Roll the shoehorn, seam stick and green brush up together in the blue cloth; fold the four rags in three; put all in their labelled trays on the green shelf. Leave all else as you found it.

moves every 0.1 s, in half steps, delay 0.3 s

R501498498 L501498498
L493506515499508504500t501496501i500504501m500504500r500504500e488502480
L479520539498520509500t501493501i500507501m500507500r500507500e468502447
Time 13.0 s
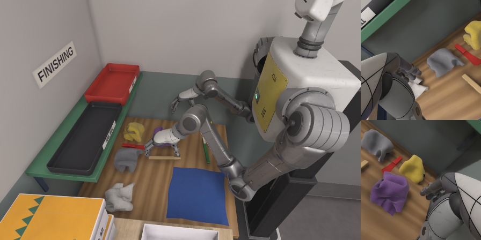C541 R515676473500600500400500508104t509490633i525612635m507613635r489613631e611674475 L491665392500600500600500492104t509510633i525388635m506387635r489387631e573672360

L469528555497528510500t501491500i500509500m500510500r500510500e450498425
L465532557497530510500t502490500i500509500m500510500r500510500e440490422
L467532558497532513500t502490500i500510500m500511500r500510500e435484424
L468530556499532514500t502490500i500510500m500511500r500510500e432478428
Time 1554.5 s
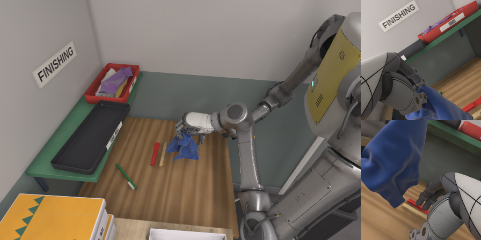C541 R520688419466592479406466501045t514520634i525582635m506582635r489582631e638641470 L512638394466593516591537482000t519450631i524436636m506439635r488443631e564637302

R498496473 Lt501483492
R499496472m500501500 Lt501483492
R501496470e490504484 Lt501483492
R501498473 Lt501483492
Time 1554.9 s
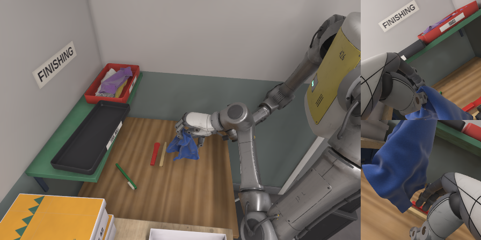C541 R519688415466592479406466501040t514523634i525579635m506580635r489582631e636642467 L512638394466593516591537482000t519450631i524436636m506439635r488443631e564637302

R500498484 Lt501483492
Lt501483492
Lt501483492
Lt501483492
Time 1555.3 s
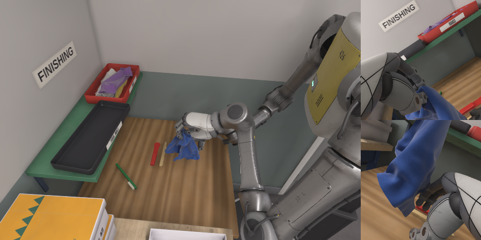C541 R519688408466592479406466501044t514521634i525581635m507581635r489582631e635643463 L512638394466593516591537482000t519450631i524436636m506439635r488443631e564637302

Lt501483492
Lt501483492
Lt501483492
Lt501483492
Lt501483492
Lt501483492
Rt500499500i500501500m500501500r500501500 Lt501483492
R506498512501506498500t499497500i500503500m500503500r500503500 L510504500500500497500t501483492
R510496529502514497500 L520514503499500494500t501483492
R513496538502520494500 L526520505499500494500t501483492
R515496542502522494500 L528522507499500494500t501483492
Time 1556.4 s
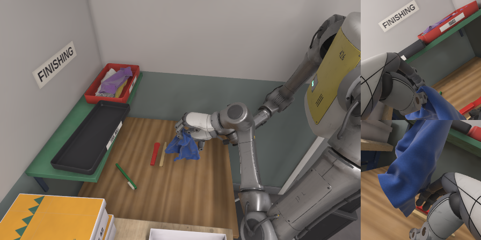C541 R519688408466592479406466501044t514521634i525581635m507581635r489582631e635643463 L512638394466593516591537482000t519450631i524436636m506439635r488443631e564637302

R515498542504522495500 L527522508501500493500t501483492
R516498538504520495500e516502492 L525522507501500493500t501483492
R517498536504520495500e513502493 L523522506499500492500t501483492
R519500538504522495500t500499500 L523522506498500493500t501483492
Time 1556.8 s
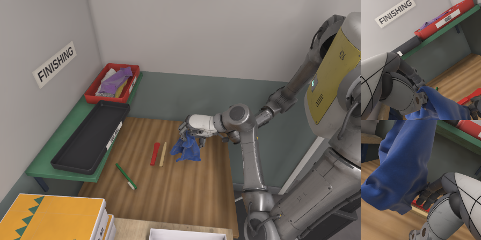C541 R520687415467593483406469510049t513518634i525584635m507584635r489584631e639644461 L516641395469594516593534482000t519450631i524436636m506439635r488443631e568638303

R518500535503520492500t500497500i500503500m500502500r500502500 L524522509499500494500t501483492
R518498535502516491500 L525522510499502494500t501483492
R521498532502512491500i500502500m500502500r500502500 L527524511499502494500t501483492e509504505
R522500533502512491500 L529524512499502494500t501483492
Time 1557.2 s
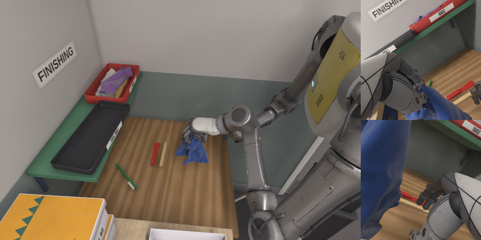C541 R524688424469594491408472526050t513518634i525584635m507584635r489584631e643645459 L521647396475596515594528482000t519450631i524436636m506439635r488443631e571640304

R524500531502512491500 L526524513499502494500t501483492
R526500531502512491500 L526524513501502493500t501483492
R529502528500512490500e513498510 L524524511501502493500t501483492
R529502528500512490500 L521524512499502494500t501483492
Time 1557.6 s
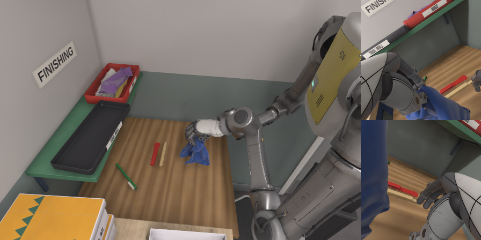C541 R528688432474596494409477535054t513516634i525586635m507586635r489586631e646645459 L527652399479597515595524481000t519450631i524436636m506439635r488443631e574641305

R529500528502512491500 L515524507499502494500t501483492
R530502526502512491500 L510526503499502494500t501483492
R525502517501508493500 L506528499499502494500t501483492
L501528496t501483492e497496490
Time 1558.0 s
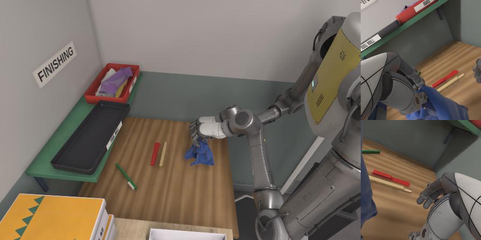C541 R534688438480598496411483543055t513516634i525586635m507586635r489587631e649644461 L531657401483597515596520480000t519450631i524436636m506439635r488443631e577643307

L496528489498500499500t501483492
L493530487498500499500t501483492
L490532484t501483492
L489532481500500497500t501483492
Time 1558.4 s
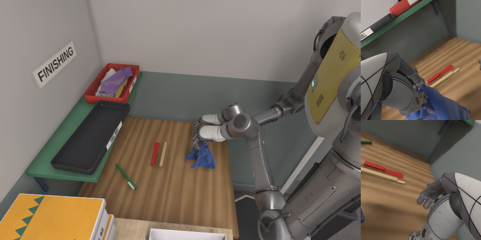C541 R539689442484599498413487548055t513516634i525586635m507586635r489587631e652644460 L533664402487598514596516479000t519450631i524436636m506439635r488443631e579643306

L490530480t501483492
L489530481498500499500t501483492
L488532483498500499500t501483492e494494485
L487532484500498497500t501483492e491494485
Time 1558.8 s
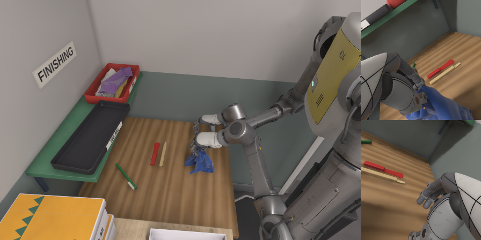C541 R538689442484599498413487548055t513516634i525586635m507586635r489587631e652644460 L531670399488598514596515478000t519450631i524436636m506439635r488443631e579642302

L487532484500500497500t501483492
L487532484498500499500t501483492
L487532484498500499500t501483492
L486532486500500497500t501483492
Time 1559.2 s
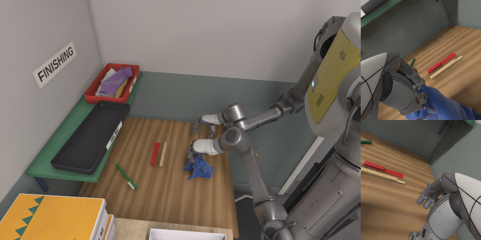C541 R539689442484599498413487548055t513516634i525586635m507586635r489587631e652644460 L528677396490599512597513478000t519450631i524436636m506439635r488443631e579641298

L486532486500500497500t501483492
L486532486500500497500t501483492
L484530488500500497500t501483492
L484530488t501483492e490496497
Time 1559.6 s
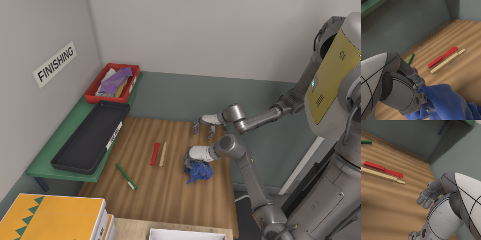C541 R538689442484599498413487548055t513516634i525586635m507586635r489587631e652644460 L525685392492599512597511478000t519450631i524436636m506439635r488443631e578640296

L486528489498498499500t501483492e490496500
L487528490498498499500t501483492e493498502
L487528490498498499500t501483492e496500505
L487530490498498499500t501483492e496500505
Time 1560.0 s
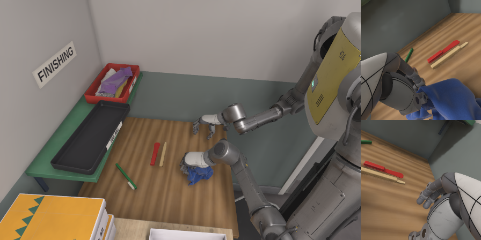C541 R538689442484599498413487548055t513516634i525586635m507586635r489587631e652644460 L521692390494599511597508478000t519450631i524436636m506439635r488443631e577640295

L486528492t501483492e496500505
L486528492500498500500t501483492e495500506
L486526492500496500500t501483492
L487526494t501483492
